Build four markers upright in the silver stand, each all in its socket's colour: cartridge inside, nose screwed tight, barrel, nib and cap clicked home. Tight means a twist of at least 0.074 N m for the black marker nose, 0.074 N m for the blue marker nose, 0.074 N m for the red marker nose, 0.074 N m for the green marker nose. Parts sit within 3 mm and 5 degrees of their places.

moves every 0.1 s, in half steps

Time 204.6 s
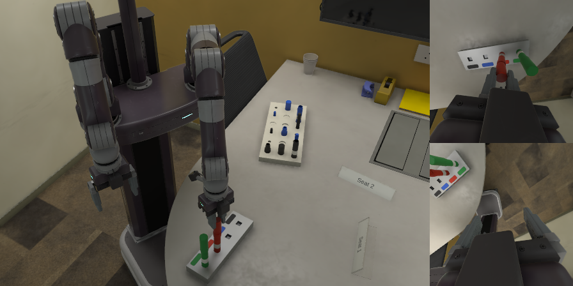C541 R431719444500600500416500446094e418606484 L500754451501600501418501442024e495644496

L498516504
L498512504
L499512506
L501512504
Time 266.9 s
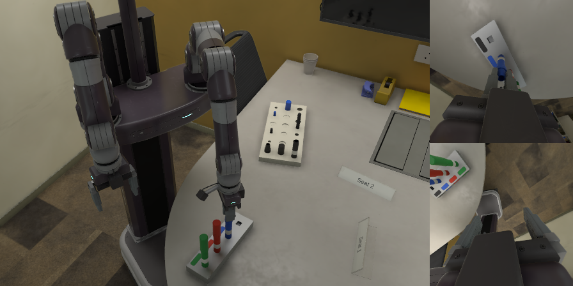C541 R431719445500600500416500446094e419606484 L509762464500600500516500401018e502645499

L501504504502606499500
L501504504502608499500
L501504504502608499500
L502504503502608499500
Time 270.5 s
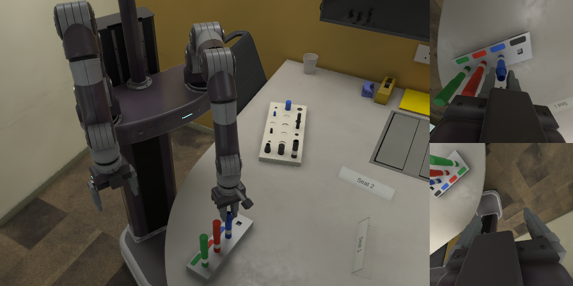C541 R431719444500600500416500446094e418606484 L509763464500600501588499548027e502645498

L501498502499402498500
L499498503499390498500
L499498503497390499500
L499498503497388499500
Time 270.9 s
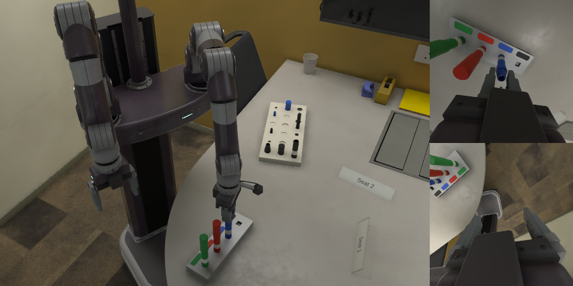C541 R431719444500600500416500446094e419606484 L509762464501600500527499596027e502645498

L499498503500408500500
L499498503500452500500
L501500502500486500500
hold
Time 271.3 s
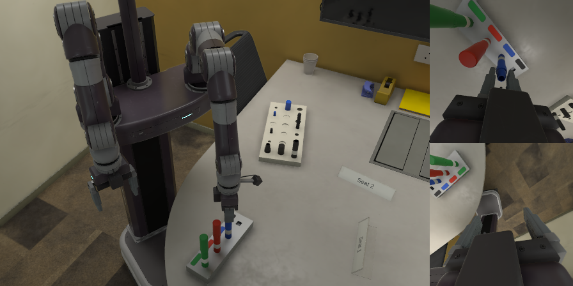C541 R431719444500600500416500446094e418606484 L509763464501600501495499600027e502645498

L499498503500500500473
hold
hold
hold
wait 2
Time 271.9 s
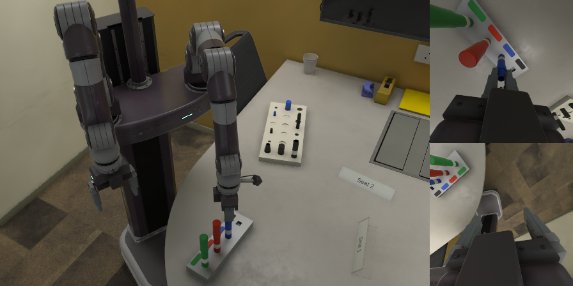C541 R431719444500600500416500446094e418606484 L509762464501600501495499600018e502645498

L499498503500510500500
L499498503500518500500
L499498503500522500500
L499498503500494500500
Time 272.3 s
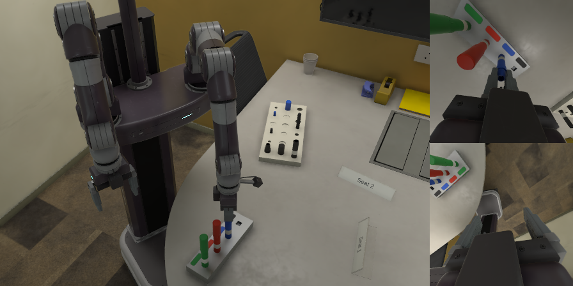C541 R431719444500600500416500446094e418606484 L509762464501600501503499600018e502645498

hold
hold
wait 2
L501498502500504500500
L501498502500506500500
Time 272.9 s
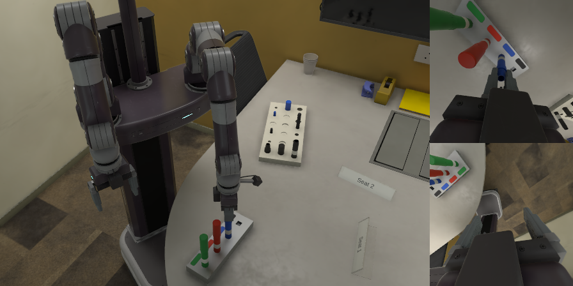C541 R431719444500600500416500446094e418606484 L509762464501600501498499600018e502645498

hold
L499498503
hold
hold
L499498503500502500519
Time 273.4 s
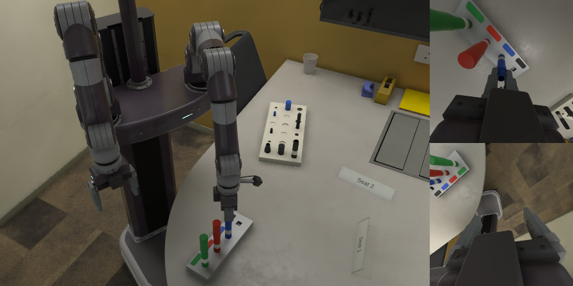C541 R431719444500600500416500446094e419606484 L509762464501600501500499600019e502645498

L499496503500498500500
L499488503500490500500
L502476503500480500489
L509456506500466500500
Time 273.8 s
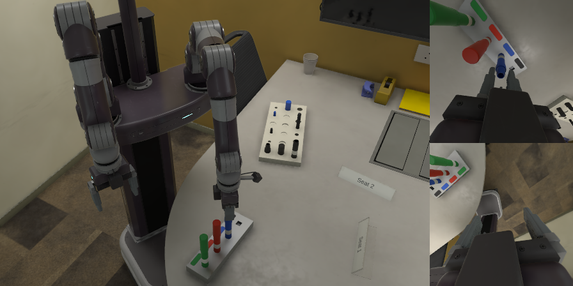C541 R431719444500600500416500446094e418606484 L509759465501600501489499599026e502643499

L520442515500454500500
L547450538500450500500
L573470559500450500500
L587492572500450500500
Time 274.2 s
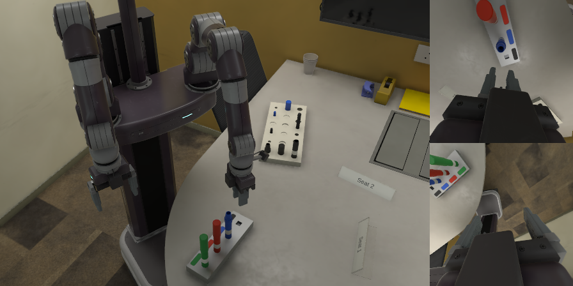C541 R431719445500600500416500446094e419606484 L520751473500600501454500589026e507635506

L589504578500450500500
L586510582499450498500
L583512584499450498500
L580512586502450499500
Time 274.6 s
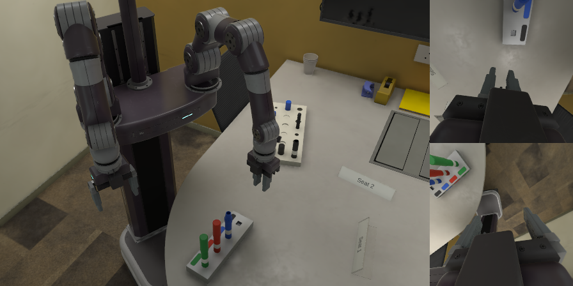C541 R431719445500600500416500446094e418606484 L538753490500600500425500567026e520633514

L576514591502450499500
L573514593501450497500
L568514597502450499500
L564514599502448499500
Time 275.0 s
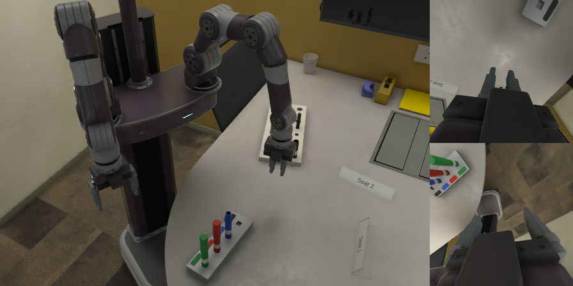C541 R431719445500600500416500446094e418606484 L553756509500600500406500535026e532634525

L561514601500448500500
L556514605500450500500
L551514608502450499500
L545514610502450499500
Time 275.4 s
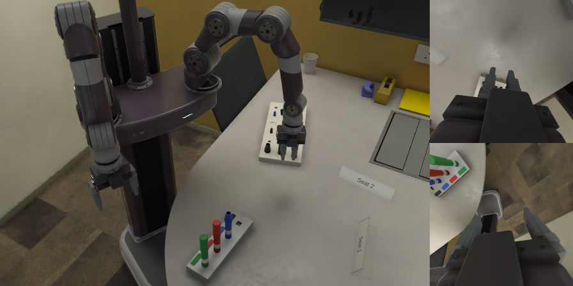C541 R431719445500600500416500446094e418606484 L564759530499600499400499499026e542636538

L539514611502450499500
L533514613502450499500
L529514615502450499500
L523514617502448499500
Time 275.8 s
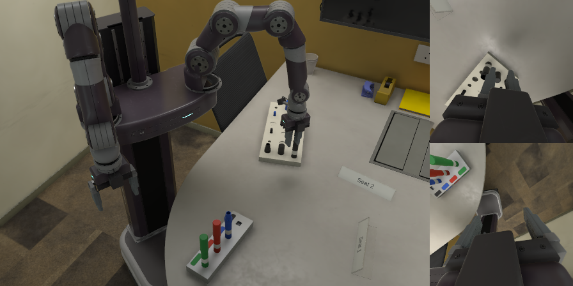C541 R431719445500600500416500446094e419606484 L571762553499600499407499463026e549639555

L516514617502450499500
L510514619502450499500
L506512619502450499500
L500512618503448501500
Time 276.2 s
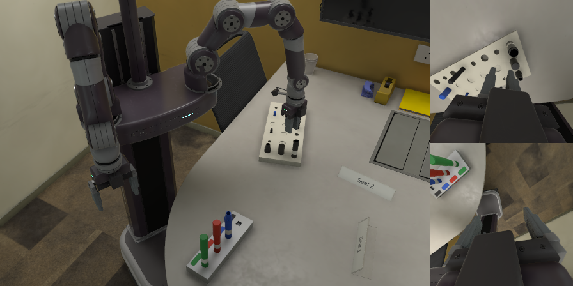C541 R431719445500600500416500446094e419606484 L574765577500600499427499432026e551642572

L496512619503450501500
L490514618503450501500
L487512617502450499500
L483512618502448499500
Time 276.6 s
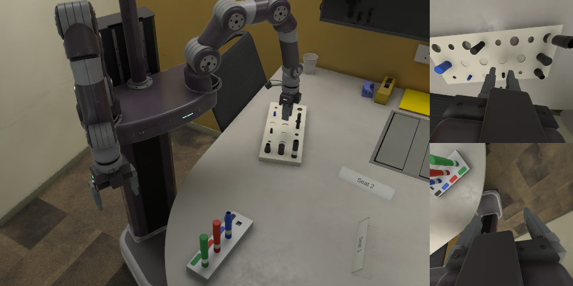C541 R432719445500600500416500446094e419606484 L572768601500600498457498410026e549645589

L477512617503450501500
L472518613503450501500
L472524606503450501500
L474536587503448501500
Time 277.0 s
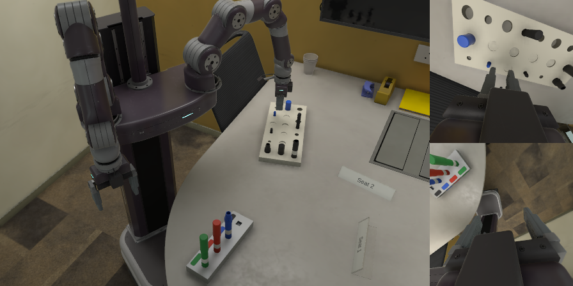C541 R431719445500600500416500446094e419606484 L567772624500600499492499400026e544651605

L480542564503452501500
L489538537503460501500
L494528516502470499500
L498514504502484499500
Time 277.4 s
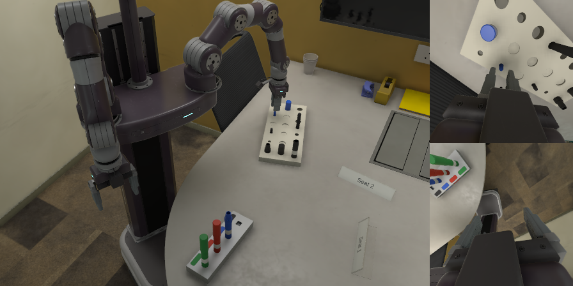C541 R431719445500600500416500446094e419606484 L565780631500600499519499402026e543659611

L497504499
hold
hold
hold
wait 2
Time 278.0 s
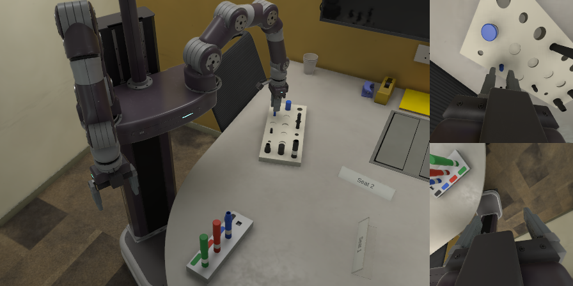C541 R431719445500600500416500446094e419606484 L565780631500600500519500402026e543660611

L498498497
hold
hold
hold
L497506499
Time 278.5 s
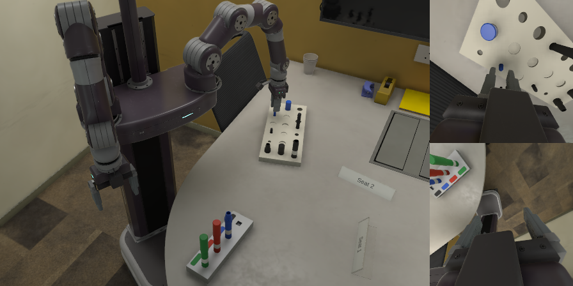C541 R431719445500600500416500446094e419606484 L565780630500600500519500402026e543660611

L496512498
L498520497
L499526498
L499524498
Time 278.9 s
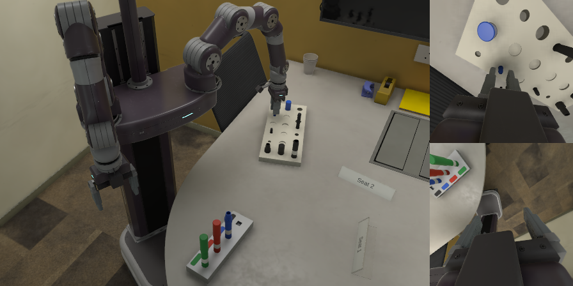C541 R431719445500600500416500446094e419606484 L565784630500600500519500402026e544664612

L500516500
hold
L497500499
L497498499500500500474
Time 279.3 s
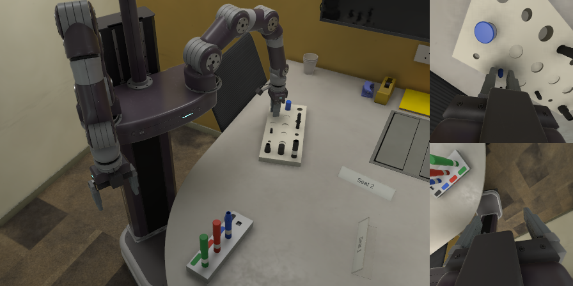C541 R431719445500600500416500446094e419606484 L565787630500600500519500402026e544666612

hold
hold
hold
hold
hold
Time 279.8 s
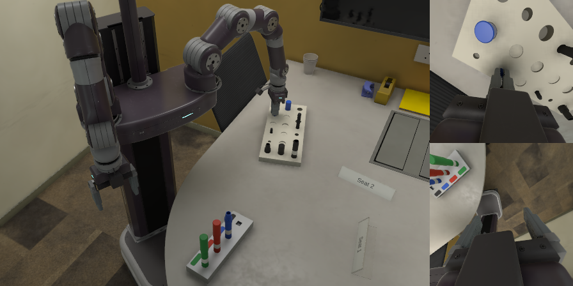C541 R431719445500600500416500446094e419606484 L565787630499600499519500402007e544666612

L499488498500502500500
L499476498500506500500
L498460497500510500500
L500444493500514500500
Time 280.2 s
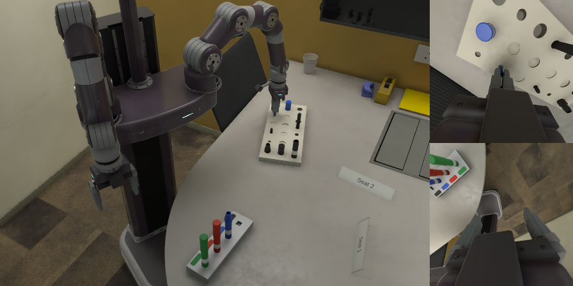C541 R431719445500600500416500446094e419606484 L565781630500600500514500401007e543662611

L505428475500516500500
L512424453500514500500
L519436427500514500500
L521454406498516501500
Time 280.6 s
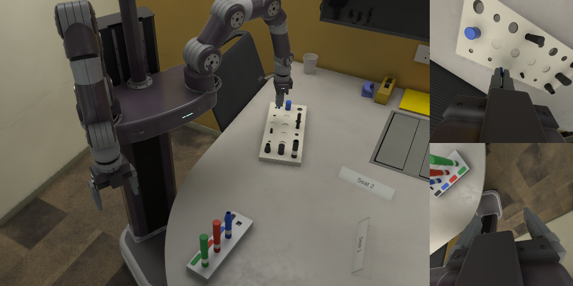C541 R431719445500600500416500446094e419606484 L568767619500600501503501400007e543648604

L522470393498516501500
L522482389497514499500
L519488388497514499500
L513488387497516499500
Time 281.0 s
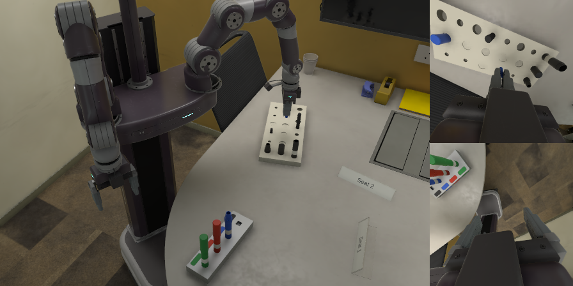C541 R432719445499600500416500446094e419606484 L572763596500600500492500400007e548642589

L508488386499516498500
L505488386497514499500
L501488386498514501500
L496486387498516501500
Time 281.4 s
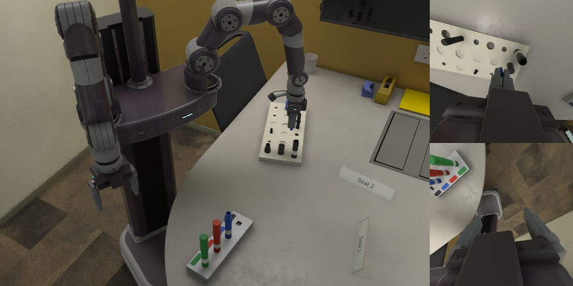C541 R431719445500600500416500446094e419606484 L573761573500600501481501402007e550639572

L491486386497516499500
L486486386497516499500
L480488388498514501500
L476488389498514501500
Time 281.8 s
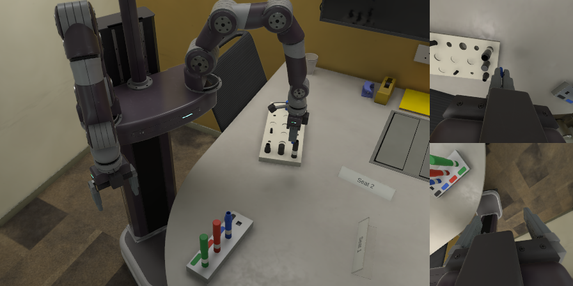C541 R431719445499600500416500446094e419606484 L570758550500600501471501404007e548636556

L470486390497516499500
L466486393497516499500
L460486394498514501500
L456486395498514501500
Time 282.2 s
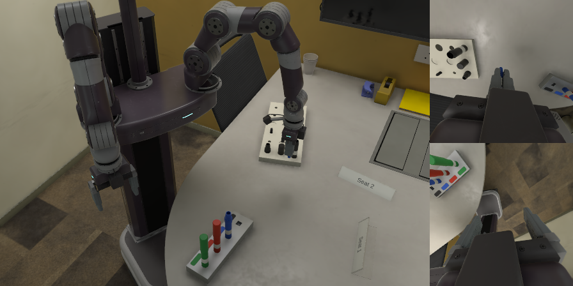C541 R431719445499600500416500446094e419606484 L563755527500600501461501408007e542634540

L451486398498516501500
L447486400498516501500
L443488401497516499500
L438488404498516501500
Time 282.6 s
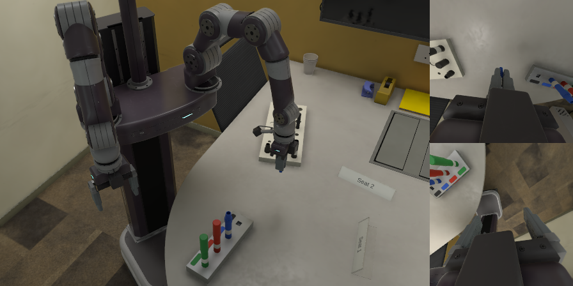C541 R431719445500600500416500446094e419606484 L552753507501600501450501413007e532632527

L433488408498514501500
L430488410498514501500
L426488412498516501500
L424488416498516501500
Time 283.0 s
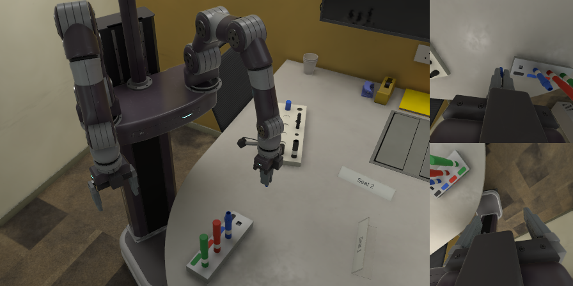C541 R431719445500600500416500446094e419606484 L538751488501600501441502419007e521632516

L419488419498516501500
L418488420497514502500
L415490424499514503500
L417492430499516503500
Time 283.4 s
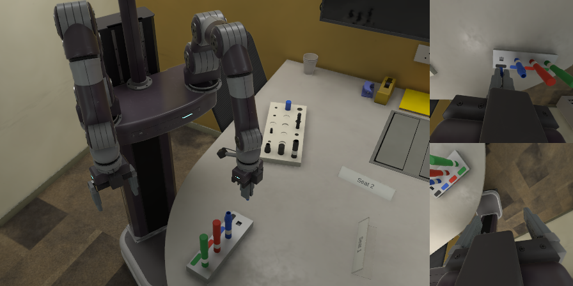C541 R431719445500600500416500446094e419606484 L521748472501600501433501426007e510632508

L427498441498516501500
L439504452498514501500
L458512470498512501500
L477514487498508501500
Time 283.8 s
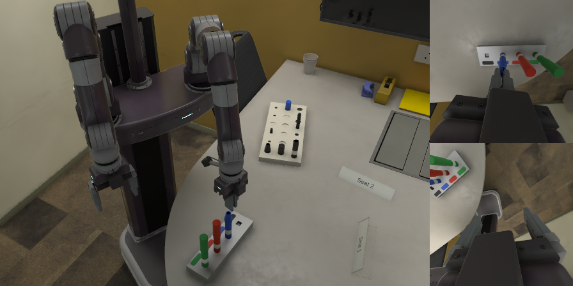C541 R431719444500600500416500446094e419606484 L510750464501600500426501433007e502635503

L492508496498504501500
hold
hold
L498500501
hold
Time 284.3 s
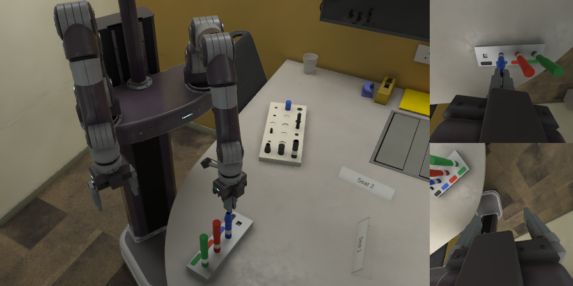C541 R431719445500600500416500446094e418606484 L510751463501600500425500434007e501637502

hold
hold
hold
L502498503
L503498505
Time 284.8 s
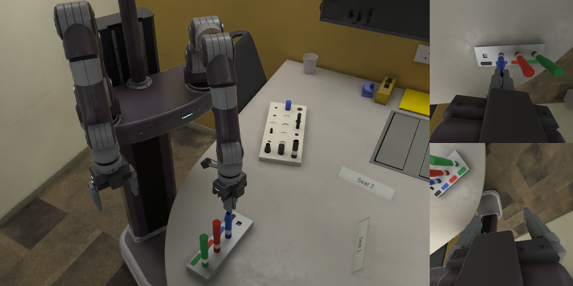C541 R431719444500600500416500446094e418606484 L510751463501600500425500434007e501637502

hold
hold
L499498503
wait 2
L496502505
L493504507
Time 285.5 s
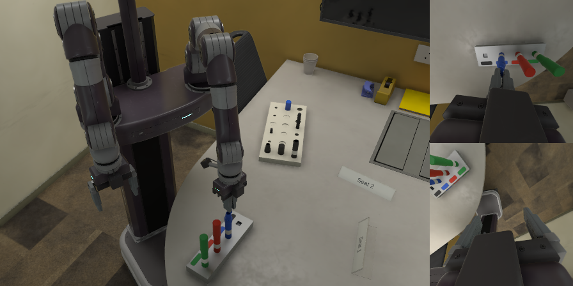C541 R431719444500600500416500446094e418606484 L509751464501600500425500434007e501637502

L494506509
L496506508
L496508505
L498510504
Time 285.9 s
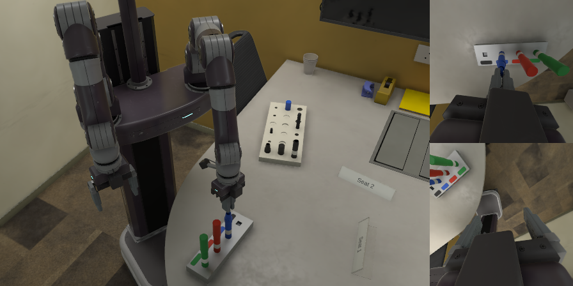C541 R431719445500600500416500446094e418606484 L508753465501600500425500434007e501637502

L499510503
L499510503
L499510503
L499510503
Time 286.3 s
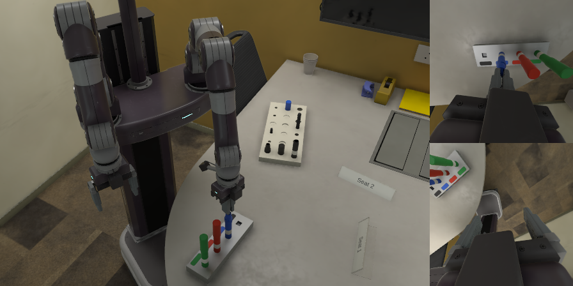C541 R431719444500600500416500446094e418606484 L508756465501600500425500434007e501639501

L499510503
L499510503
L501506502
L499498503
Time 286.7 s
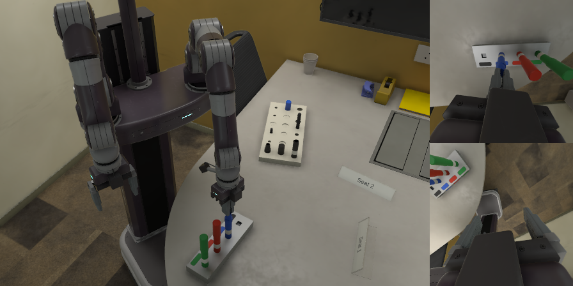C541 R431719445500600500416500446094e419606484 L508757465501600500425500434007e501640501

hold
hold
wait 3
L501500502
L501506502
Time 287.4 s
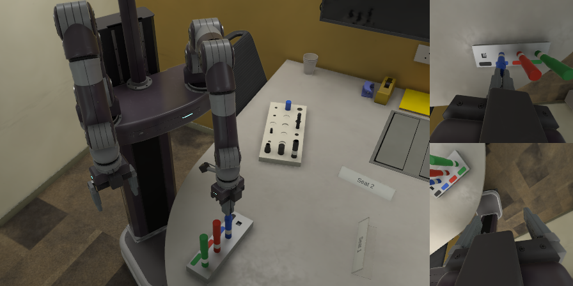C541 R431719445500600500416500446094e418606484 L508757465501600500425500434007e501640501

L501510502
L501516504
L501516504
L501520504
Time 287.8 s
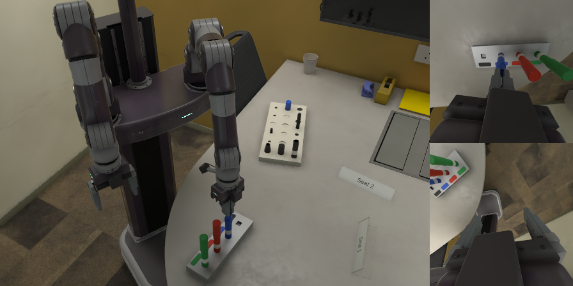C541 R431719445500600500416500446094e419606484 L508757464501600499425500434007e501641500

hold
L502522506
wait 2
L500512507
L500502507
